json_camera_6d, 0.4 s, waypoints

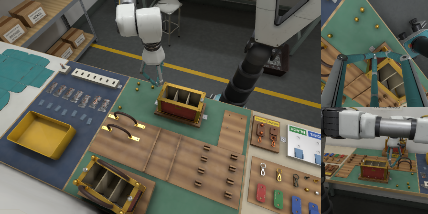R -20 -108 779, 4 52 86, 100 2 -6, 5, tips 0 -8 199, 9 5 199, -7 4 199. Base. Camera 740, -4 -52 -86
{"arm": {"position": [-0.020, -0.108, 0.779], "rotation": [0.046, -0.856, 0.515, 0.998, 0.019, -0.058], "gripper": 0.005, "thumb": [0.000, -0.008, 0.199], "index": [0.009, 0.005, 0.199], "middle": [-0.007, 0.004, 0.199]}, "base": [0.000, 0.000, 0.000]}

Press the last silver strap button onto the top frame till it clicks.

{"arm": {"position": [0.004, -0.095, 0.746], "rotation": [-0.568, -0.693, 0.444, 0.822, -0.505, 0.263], "gripper": 0.000, "thumb": [0.000, 0.001, 0.195], "index": [-0.005, -0.003, 0.193], "middle": [0.006, -0.004, 0.194]}, "base": [0.000, 0.000, 0.000]}
